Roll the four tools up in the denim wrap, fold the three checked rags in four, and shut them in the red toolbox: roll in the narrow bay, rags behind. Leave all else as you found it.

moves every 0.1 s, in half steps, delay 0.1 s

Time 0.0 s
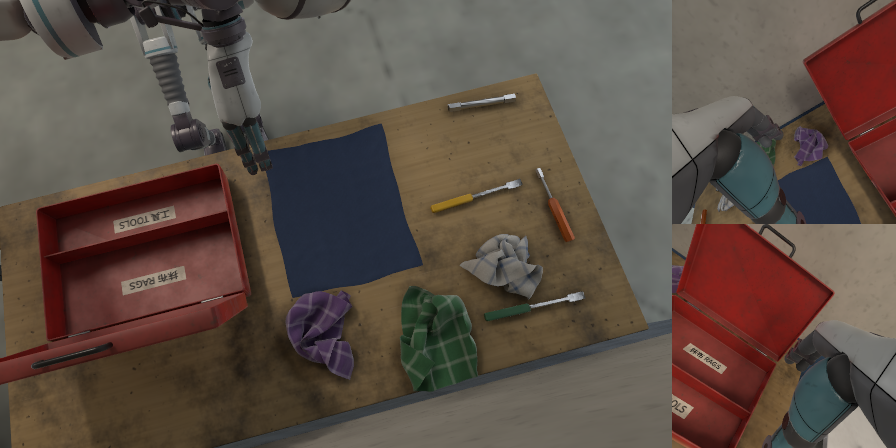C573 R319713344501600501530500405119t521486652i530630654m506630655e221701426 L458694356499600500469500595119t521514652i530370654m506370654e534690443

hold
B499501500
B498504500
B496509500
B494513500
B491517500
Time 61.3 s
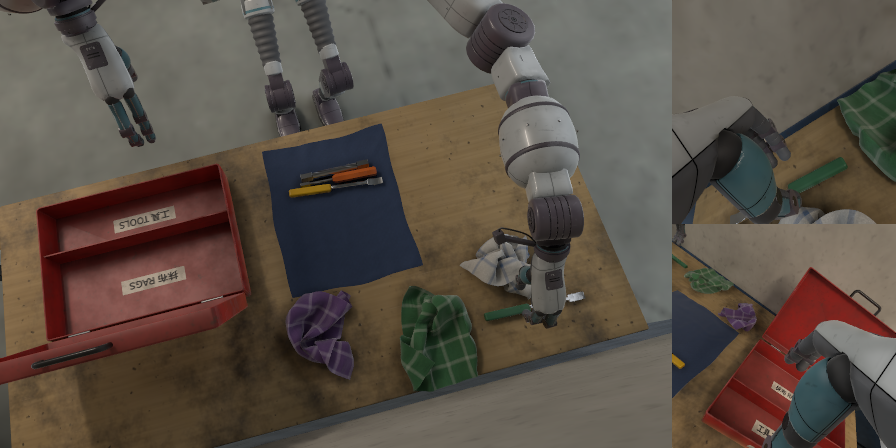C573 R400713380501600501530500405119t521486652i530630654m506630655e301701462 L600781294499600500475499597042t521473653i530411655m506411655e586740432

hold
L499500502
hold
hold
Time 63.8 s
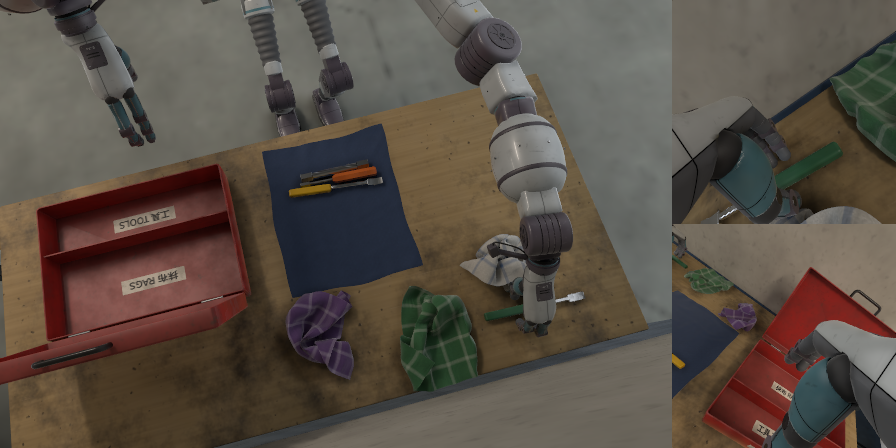C573 R400713381501600501530500405119t521486652i530630654m506630655e301701462 L601799292501600500478500598042t521473653i530411655m506411655e581748430

L500506500
L500508500
L500508500
L500508500
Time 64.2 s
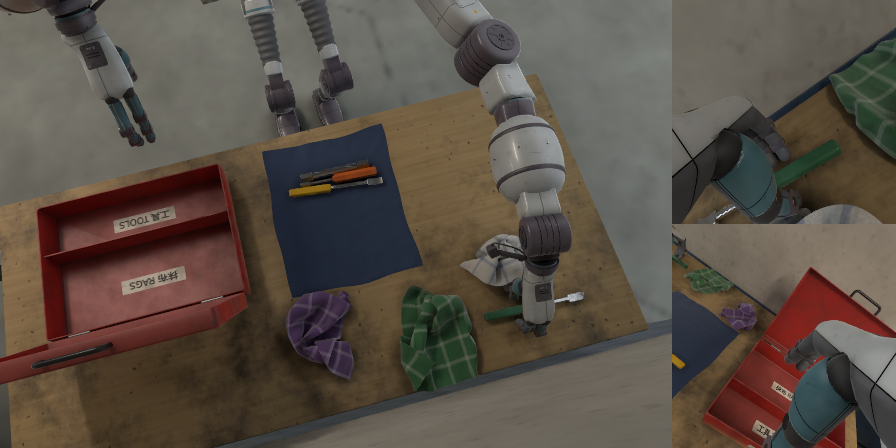C573 R400713381501600501530500405119t521486652i530630654m506630655e301701462 L601800292501600500478500598042t521473653i530411655m506411655e581749430

L500500500
hold
hold
hold
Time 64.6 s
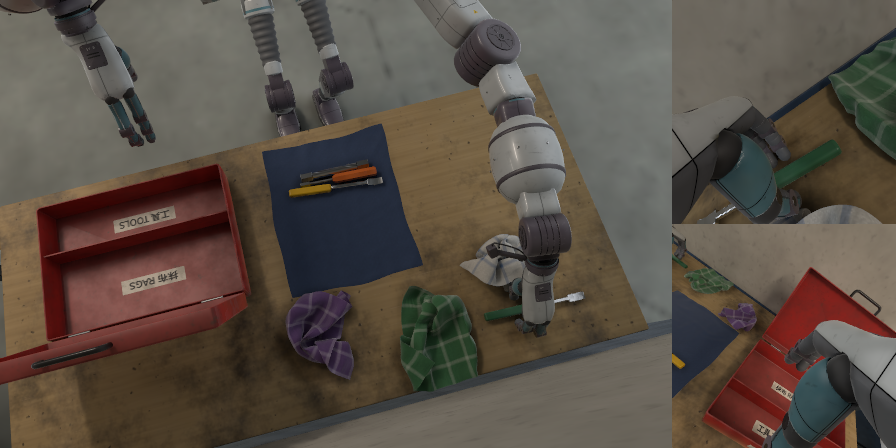C573 R400713380501600501530500405119t521486652i530630654m506630655e301701462 L601800292500600500478500598042t521473653i530411655m506411655e581749430

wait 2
Lt500496500i500504500m500504500
Lt500494500i500505500m500505500
L500502500i500505500m500505500
Lt500496500i500505500m500505500
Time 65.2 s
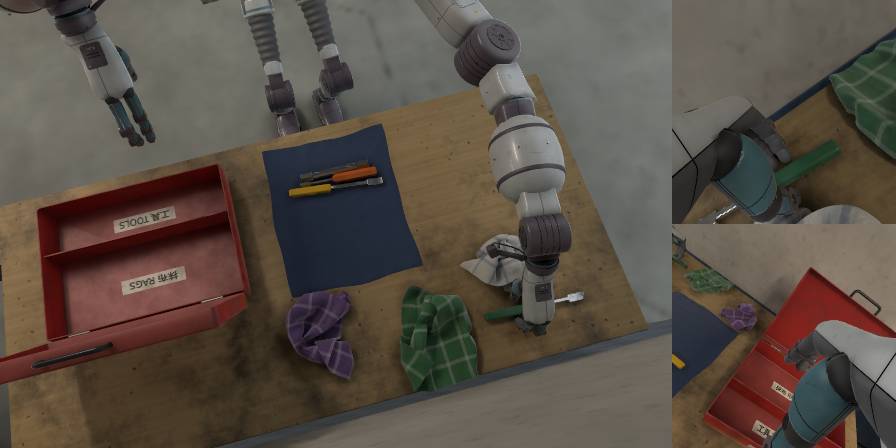C573 R400713381501600501530500405119t521486652i530630654m506630655e301701462 L601800292501600500478500598034t522469653i530415655m506415655e581749430

L500504500t500496500i500505500m500505500
Lt500496500i500505500m500505500
Lt500496500i500506500m500506500
L501504498t500495500i500506500m500506500
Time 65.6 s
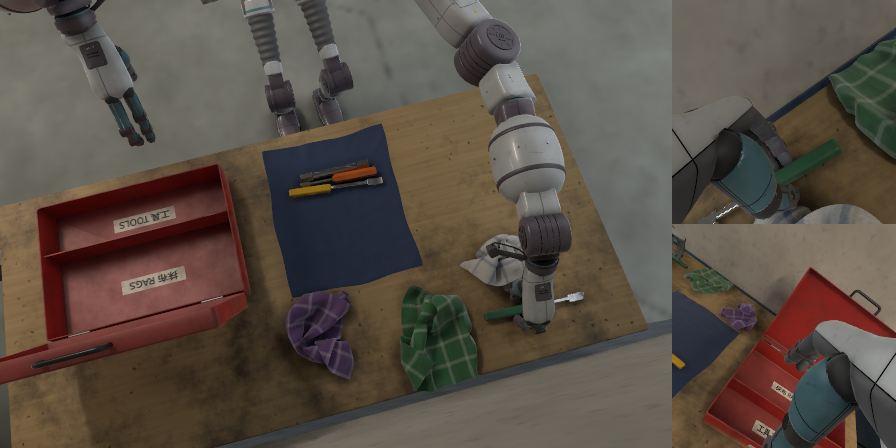C573 R400713381501600500530500405119t521486652i530630654m506630655e301701462 L601800292500600500478500598025t522466653i530420655m506420655e581749430

Lt500495500i500506500m500506500
Lt500495500i500506500m500506500
Lt500499500i500506500m500501500
Lt500492498i500505498m500503498
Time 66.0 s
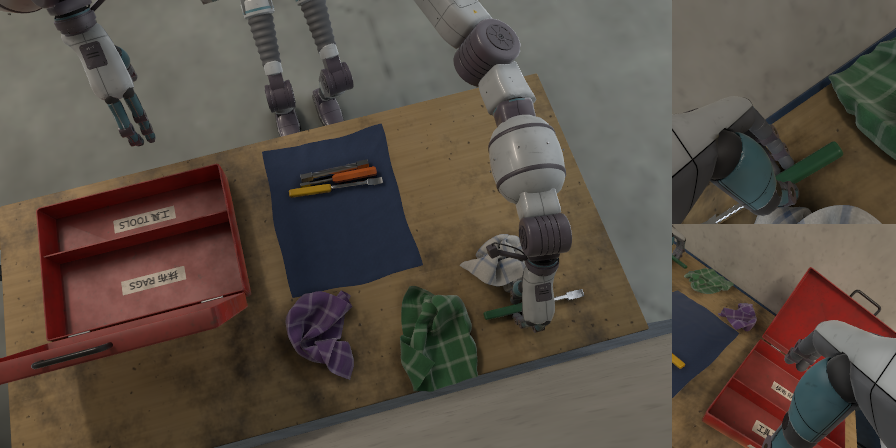C573 R400713381501600501530500405119t521486652i530630654m506630655e301701462 L601800292500600500478500598017t522463654i530426655m506426655e581749430

Lt501483495i500509496m500505497
Lt502476492i500512494m501507496
hold
Li499514495m501508497
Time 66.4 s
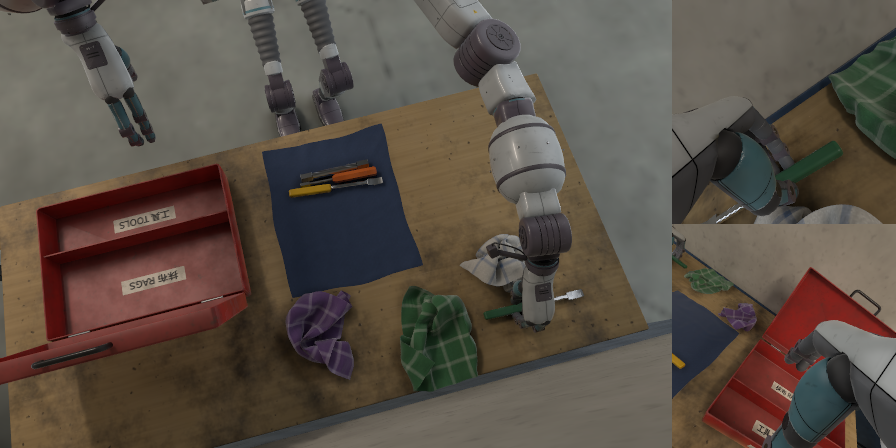C573 R400713381501600501530500405119t521486652i530630654m506630655e301701462 L601800292500600500478500598015t522462653i530427654m506426654e581749430

hold
hold
L500496500
L500490500
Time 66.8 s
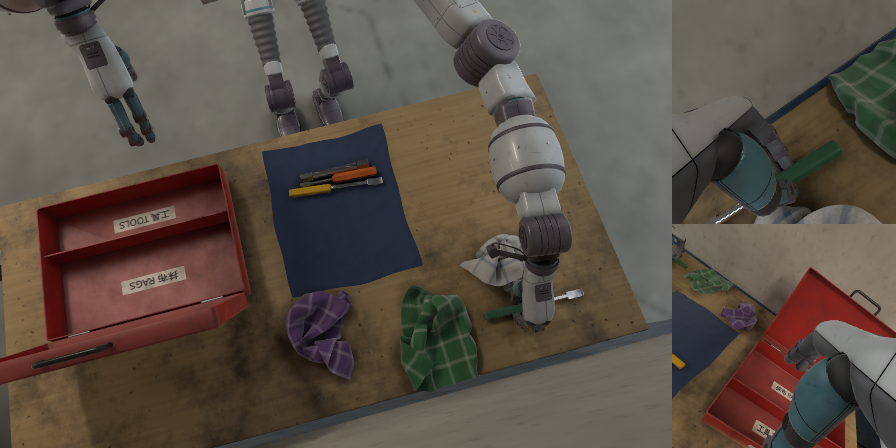C573 R400713381501600501530500405119t521486652i530630654m506630655e301701462 L601800292500600500478500598014t522461653i529427654m506427654e581749430

L501476498
L500462500
L500452500
L499448502
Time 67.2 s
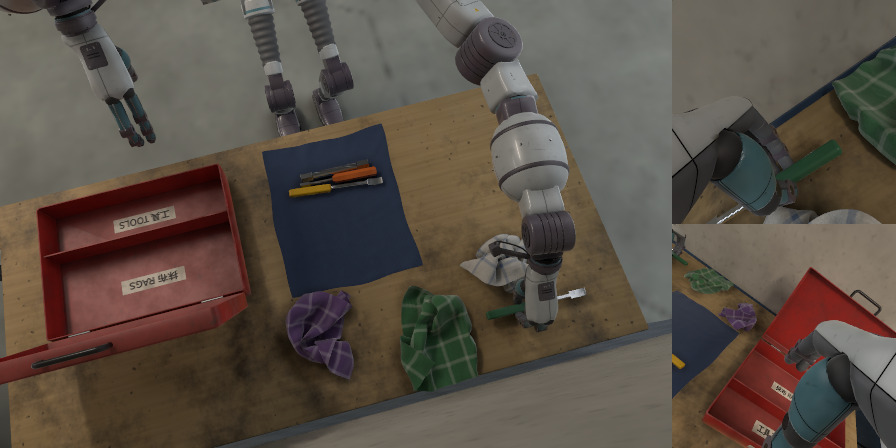C573 R400713380501600501530500405119t521486652i530630654m506630655e301701462 L601795292500600500478500598014t522461653i529427654m506427655e581747430

L499446502
L497446501
L490454508
L478460514
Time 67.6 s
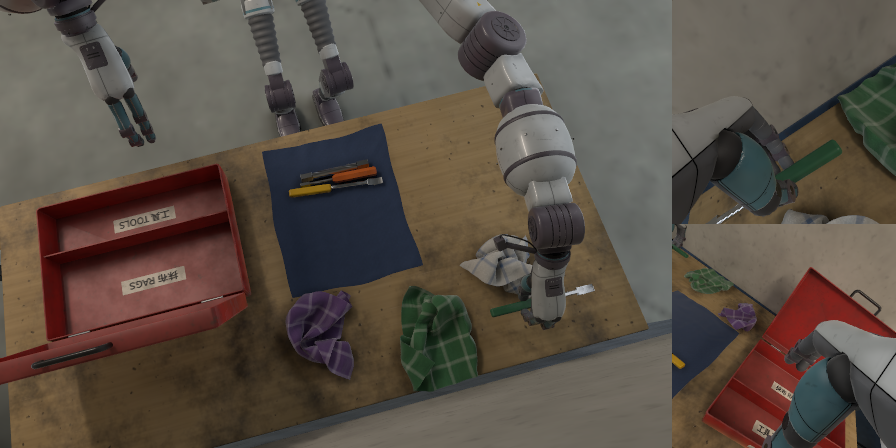C573 R400713380501600501530500405119t521486652i530630654m506630655e301701462 L601784292500600500478500598014t522461653i529427654m506427655e582742430

L462472527e541500533
L446484540e551510545
L433496551e554516549
L425498555501500503500e547518545
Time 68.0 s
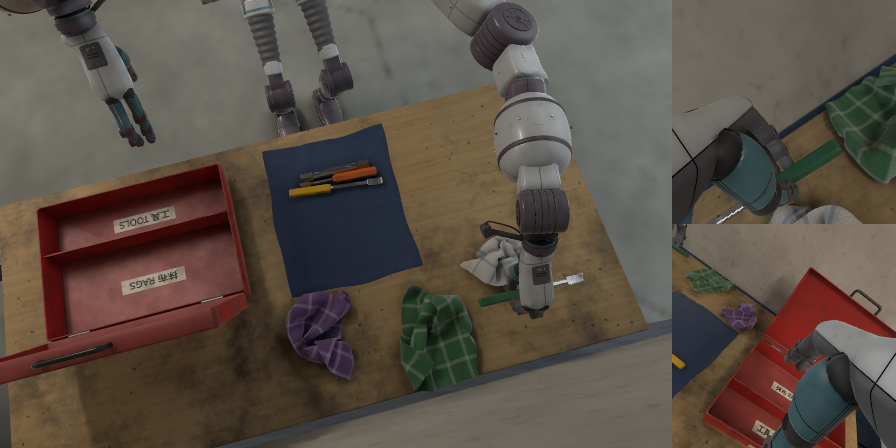C573 R400713380501600501530500405119t521486652i530630654m506630655e301701462 L592779298501600500478501597014t522461653i529427654m506427655e589742435

L420502556e539518539
L418502555e531516533
L420502556502500501500e525512527
L420502556502498501500e522510525
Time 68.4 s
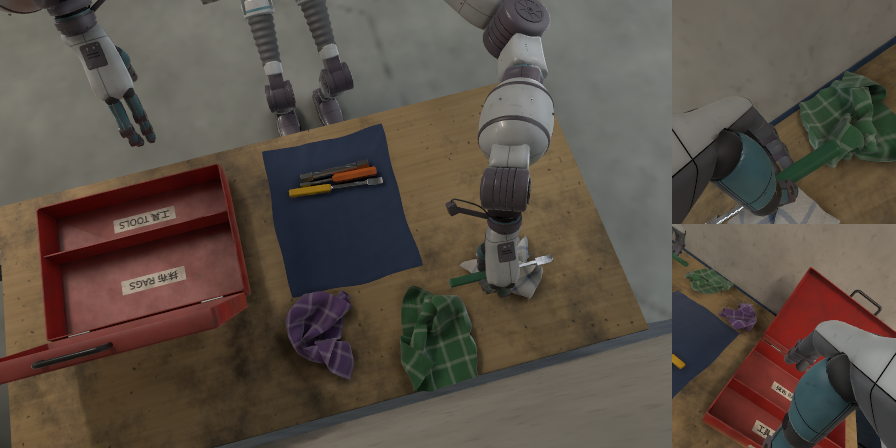C573 R400713380501600501530500405119t521486652i530630654m506630655e301701462 L576779309501600499478501597014t522461653i529427654m506427655e598746444

L420502556e516508519
L420500556e513508516
L420500556e510506514
L420502556502500501500e506508509
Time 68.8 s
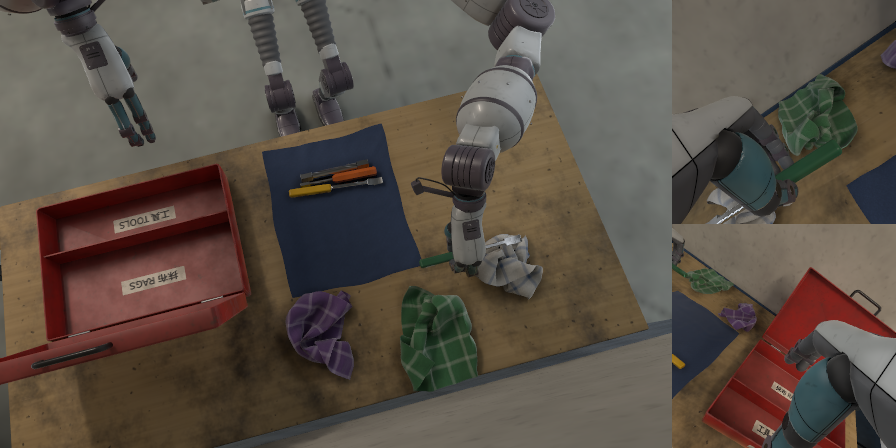C573 R400713380501600501530500405119t521486652i530630654m506630655e301701462 L560779321501600499477501597014t522461653i529427654m506427655e602748449

L420502556e504506505
L420502556e500506500
L420502556e498506499
L420500556502500501500e493504493
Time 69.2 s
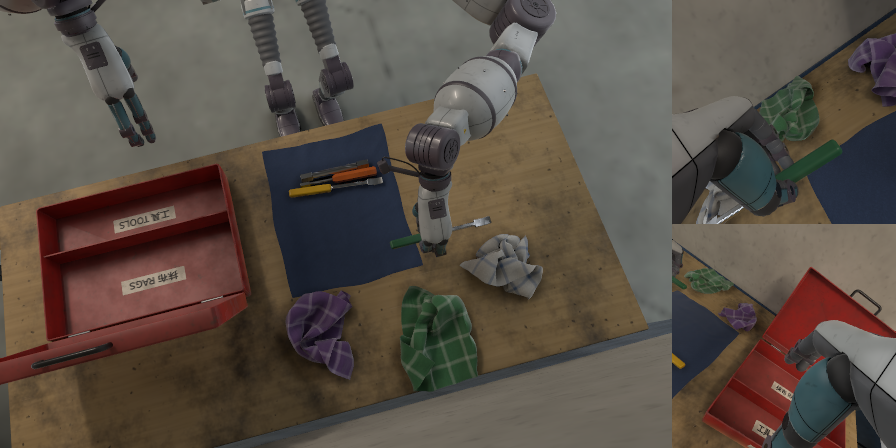C573 R400713380501600501530500405119t521486652i530630654m506630655e301701462 L541780334501600499476501597014t522461653i529427654m506427655e603749450

L420502556502498501500e491504492
L421500555e487502486
L421500555e486504485
L420500556e482504480
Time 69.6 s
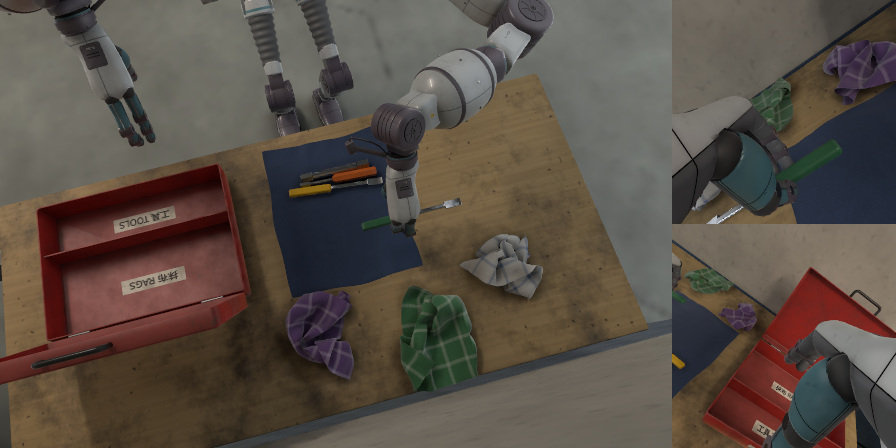C573 R400713380501600501530500405119t521486652i530630654m506630655e301701462 L525780345500600499475501597014t522461653i529427654m506427655e601750448

L418500555502500501500e480504479
L420500556e477504477
L421500555e474504475
L421502555e469506471
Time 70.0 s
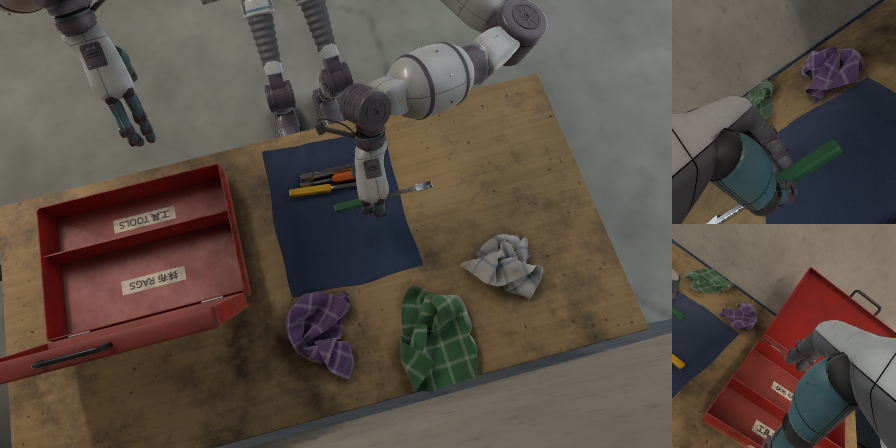C573 R400713380501600501530500405119t521486652i530630654m506630655e301701462 L511780355500600499475501597014t522461653i529427654m506427655e598751445

L424502554e466504469
L425504553e464504468
L433510548500498500500e464508471
L439516543e465514473
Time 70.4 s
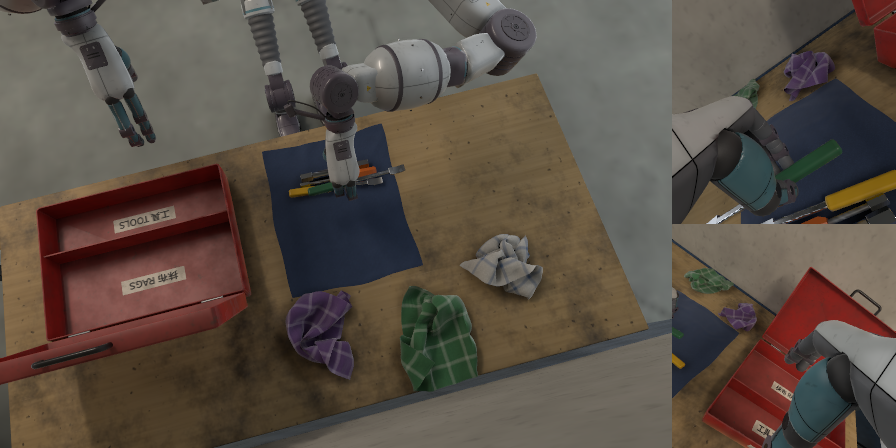C573 R400713380501600501530500405119t521486652i530630654m506630655e301701462 L495781366500600499475501597014t522461653i529427654m506427655e592752439

L449522535e469518478
L457528531e475516483
L465530527
L474532521
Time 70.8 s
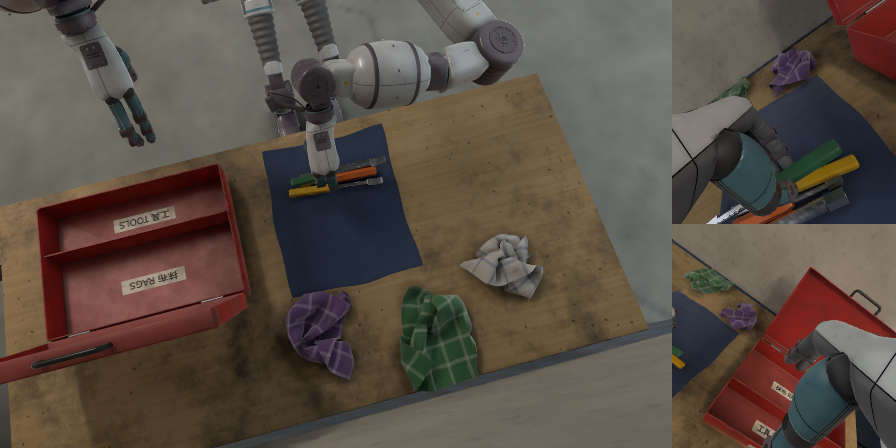C573 R400713380501600501530500405119t521486652i530630654m506630655e301701462 L485786373500600499474501597014t522461653i529427654m506427655e586756435

L484530513502500501500
L491526506
L496520502
L500512500
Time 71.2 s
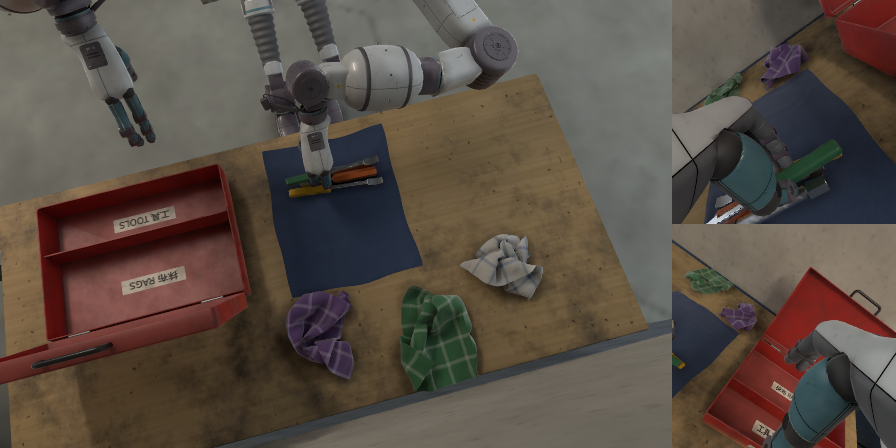C573 R400713380501600501530500405119t521486652i530630654m506630655e301701462 L482792375500600499474500597014t522461653i529427654m506427655e583760434

L500504500
hold
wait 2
L500502500
L500504500
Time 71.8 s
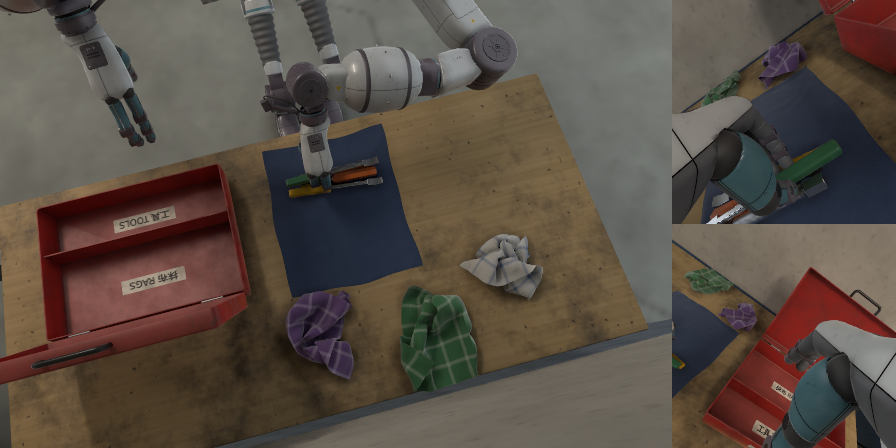C573 R400713380501600501530500405119t521486652i530630654m506630655e301701462 L482793375500600499474500597014t522461653i529427654m506427655e583761434

L500506500
L500506500
L500508500501500498500
L498508499
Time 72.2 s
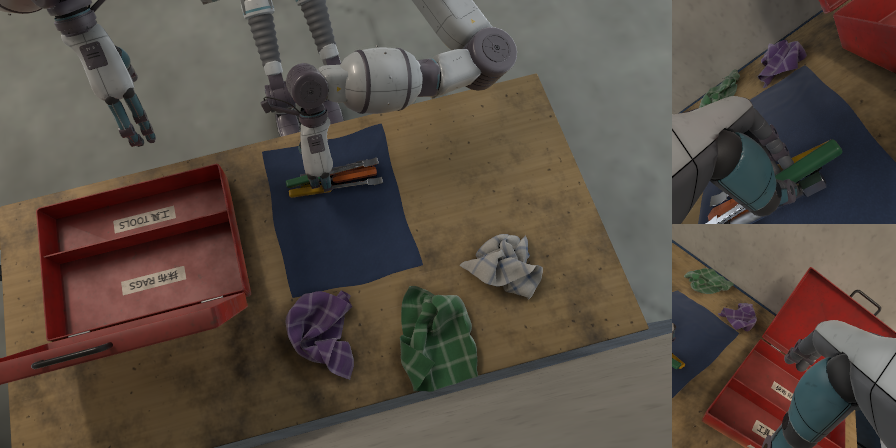C573 R400713380501600501530500405119t521486652i530630654m506630655e301701462 L482794375500600500474500597014t522461653i529427654m506427655e583761435

L498506499
L500500500
hold
hold
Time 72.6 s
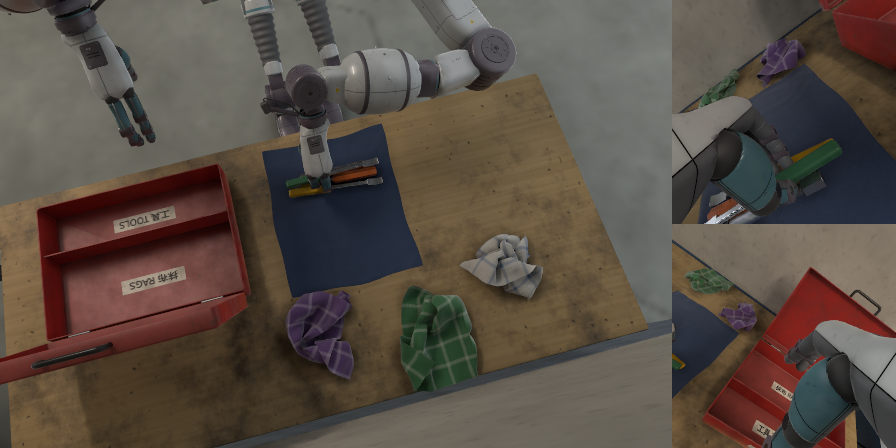C573 R400713381501600501530500405119t521486652i530630654m506630655e301701462 L481795375500600500474500597014t522461653i529427654m506427655e583762434

hold
hold
hold
Lt501485496i500510497m500506498
Lt500496499i500503499m500502499
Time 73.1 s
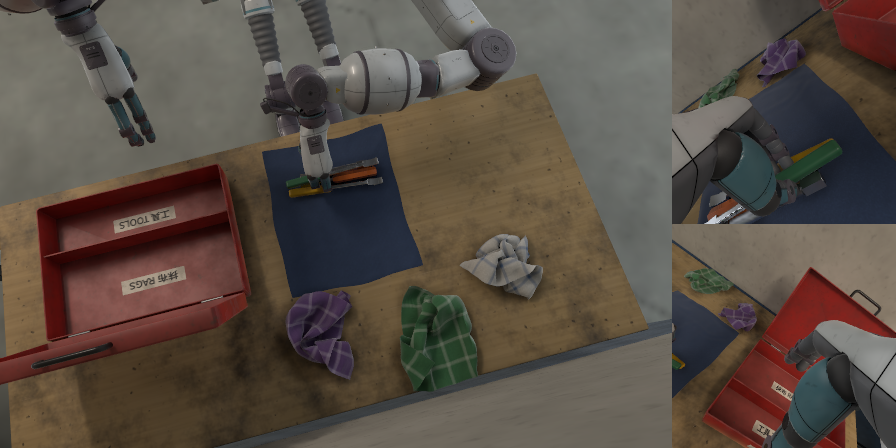C573 R400713381501600501530500405119t521486652i530630654m506630655e301701462 L482795375500600500474500597014t522461653i529427654m506427655e583762434

Lt500501500i500499500m500499500
hold
Lt500501500i500499500m500499500
Lm500499500
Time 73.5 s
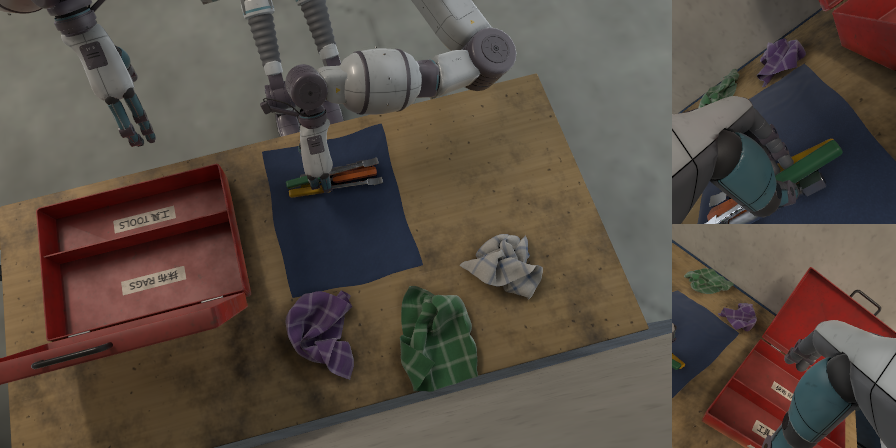C573 R400713381501600501530500405119t521486652i530630654m506630655e301701462 L482795375500600500474500597018t522463653i529425655m506425655e583762434

Lt500503500i500497500m500497500
Lt500507500i500492500m500491500
Lt500506500i500491499m500493499
Lt500502500i500495500
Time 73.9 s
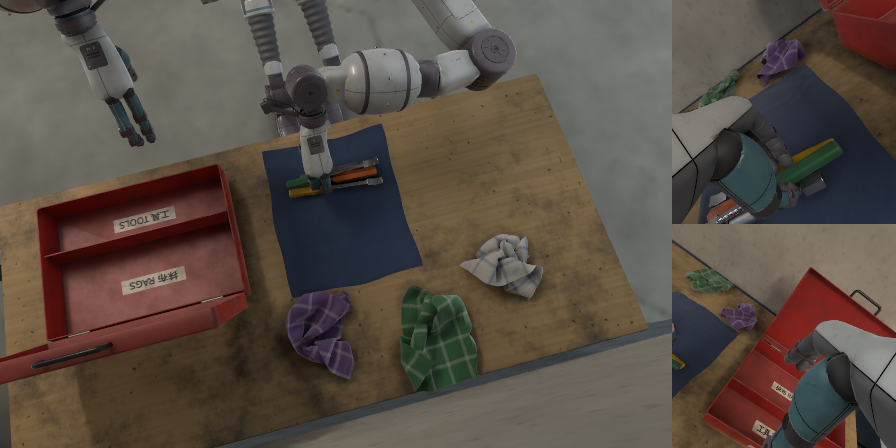C573 R400713380501600501530500405119t521486652i530630654m506630655e301701462 L482795375500600500474500597025t521466653i529421655m506421655e583762434

Lt500499500m500499500
Lt500498500i501501500
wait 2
L500496500
L500490500
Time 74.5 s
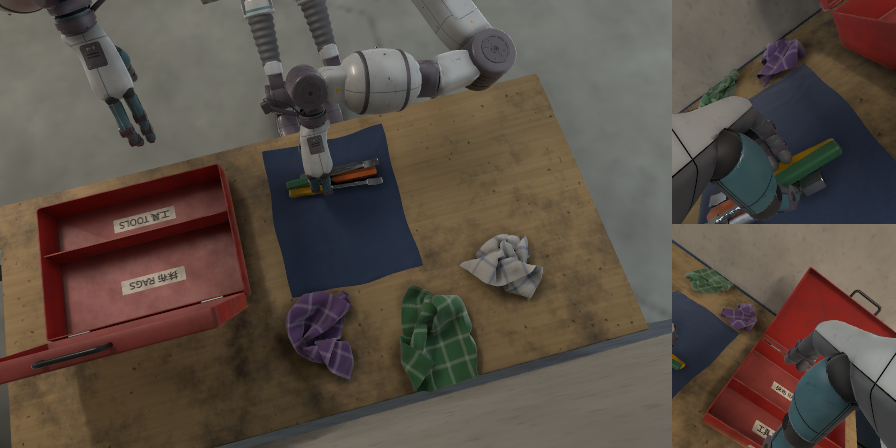C573 R400713381501600501530500405119t521486652i530630654m506630655e301701462 L482795375500600500474500597030t522467653i530417654m506417655e583762434

L500480500
L500470500
L500462500
L503460499
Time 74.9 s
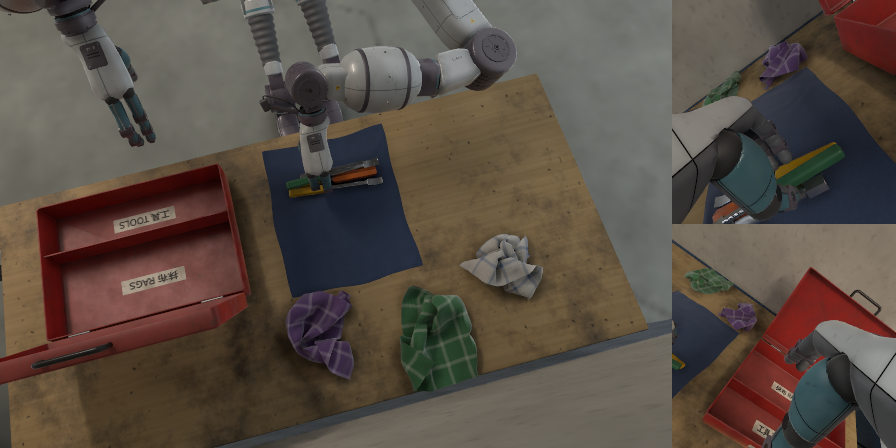C573 R400713380501600501530500405119t521486652i530630654m506630655e301701462 L482790375500600500474500597030t522467653i530417654m506417655e583759433

L509460501
L518466503e514478505
L537472503e535478519
L555482504500502500500
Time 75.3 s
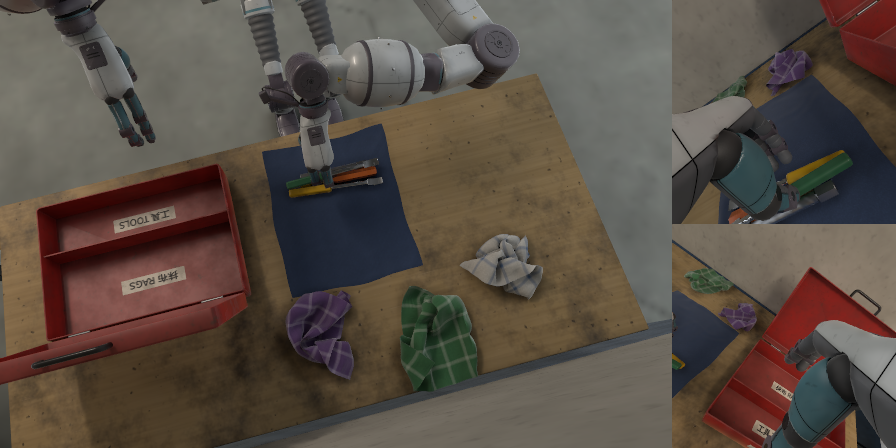C573 R400713380501600501530500405119t521486652i530630654m506630655e301701462 L483783375500600500474500597030t522467653i530417654m506417655e584756433

L573490507
L582494508500502500500
L585496507e569494565
L588496507500502500500e569488569
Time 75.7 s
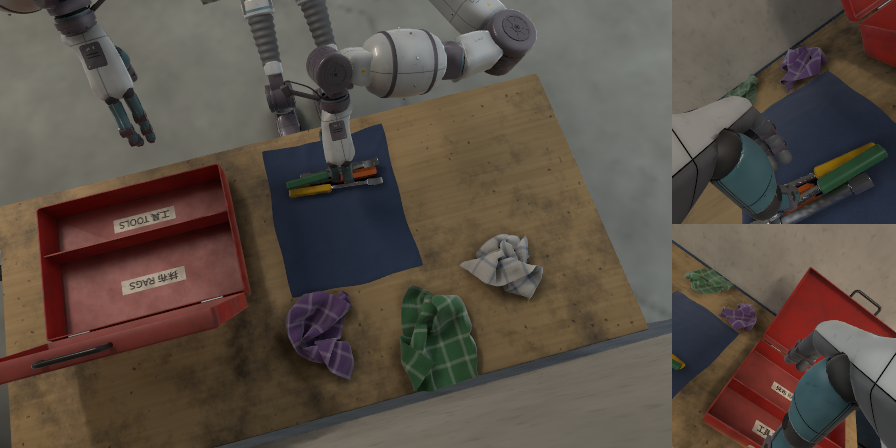C573 R400713380501600501530500405119t521486652i530630654m506630655e301701462 L497780377500600500475500597030t522467653i530417654m506417655e595754442

L588496507500502500500
L588496507
L586498509500502500500
L588496507
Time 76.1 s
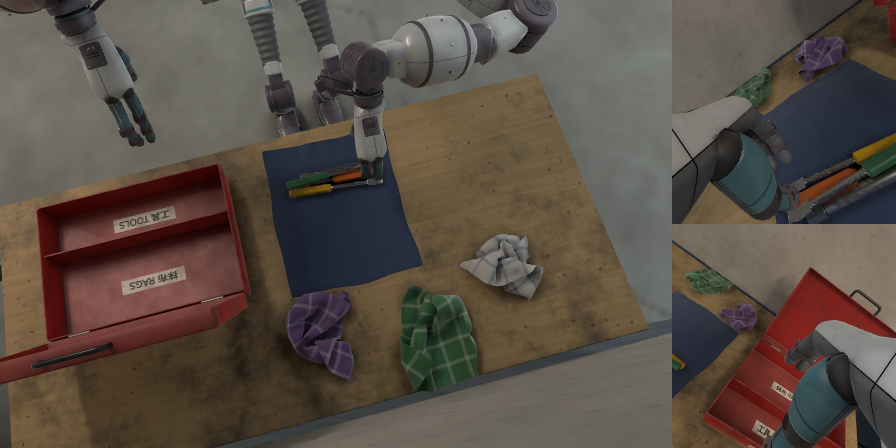C573 R400713381501600501530500405119t521486652i530630654m506630655e301702462 L514780378500600500477500597030t522467653i530417654m506417655e608753457

L579496506500502500500e544490570
L567498505e535488558
L548498504
L529500503
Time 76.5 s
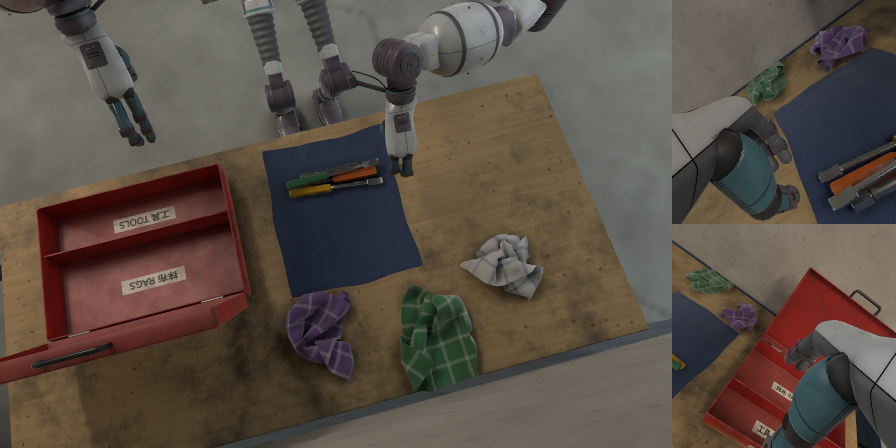C573 R400713381501600500530500405119t521486652i530630654m506630655e301701462 L531779380500600499478501598030t521467653i530417654m506417655e617752471

L514498500
hold
L500500500
hold
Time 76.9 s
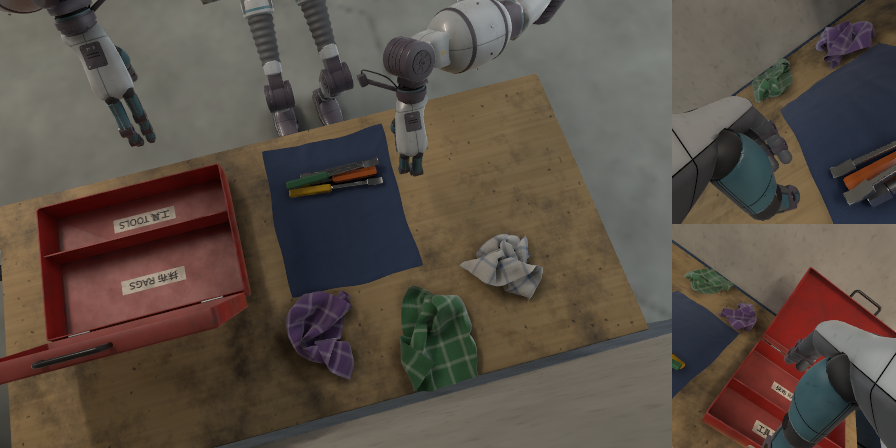C573 R400713380501600501530500405119t521486652i530630654m506630655e301701462 L535779380500600500478500598030t521467653i530417654m506417655e619751475

B499500500
B492497500
B479492500
B464486500
B452482499
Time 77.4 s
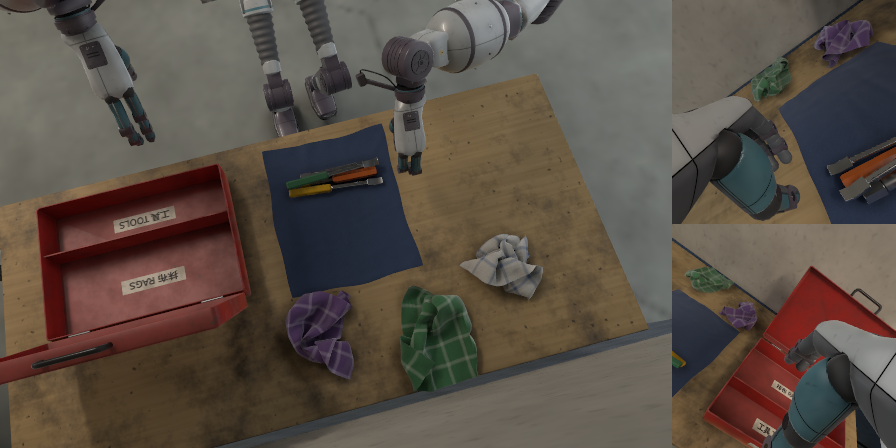C573 R399713382500600501530501405119t521486652i530630654m506630655e299701465 L533780382500600500478500598030t521467653i530417654m506417655e617751477

B445480499
B445480499
B452482500
B464487500
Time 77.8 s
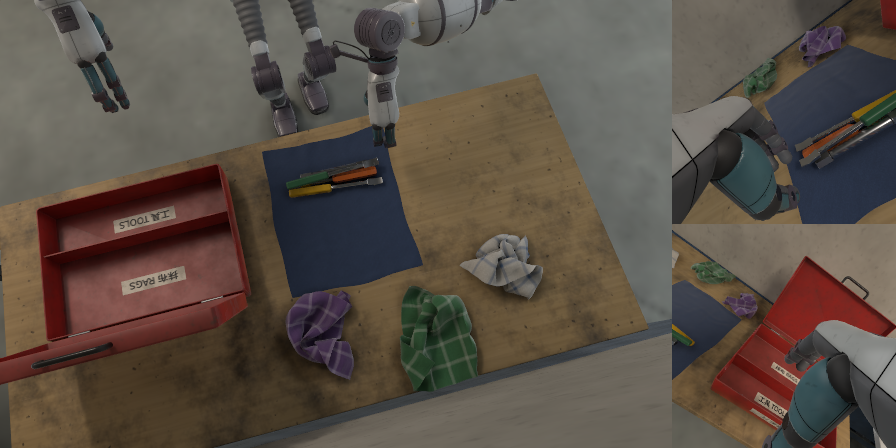C573 R383712402501600500530500405119t521486652i530630654m506630655e285701483 L518778401500600499478501598030t522467653i530417654m506417655e603751494

B479493500
hold
hold
hold
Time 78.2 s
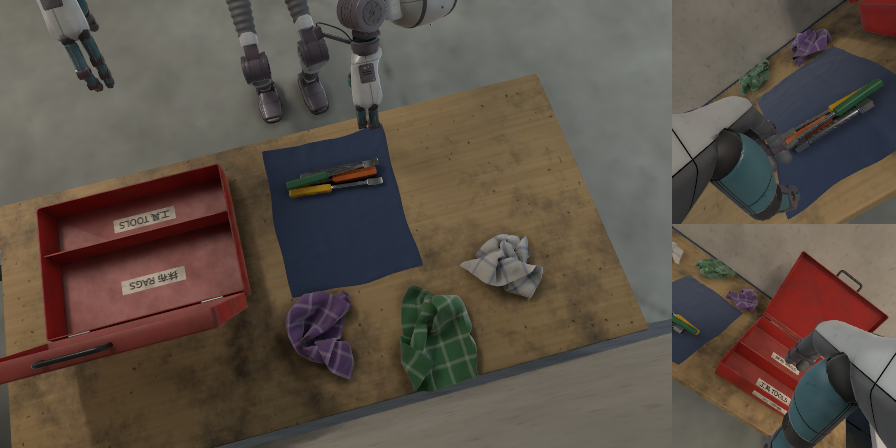C573 R376712411501600500530500405119t521486652i530630654m506630655e278702492 L511778410500600499478501598030t521467653i530417654m506417655e596751503

hold
hold
hold
hold
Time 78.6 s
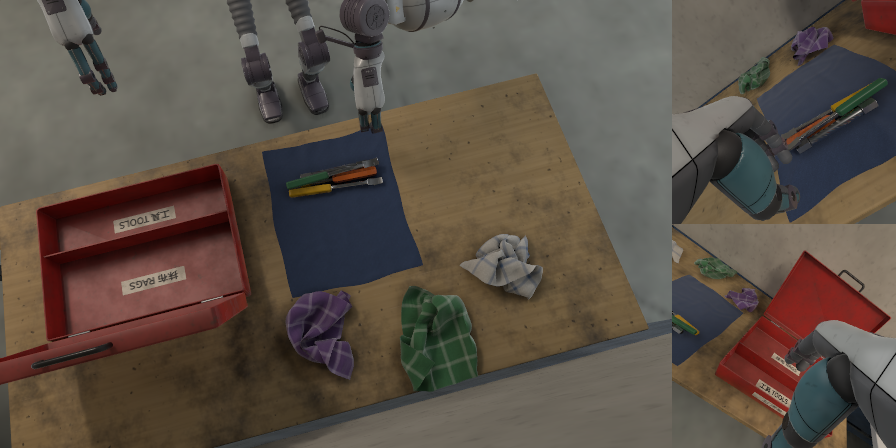C573 R377713409501600501530500405119t521486652i530630654m506630655e279701491 L512779409500600500478500598030t521467653i530417654m506417655e596751503

hold
hold
hold
hold
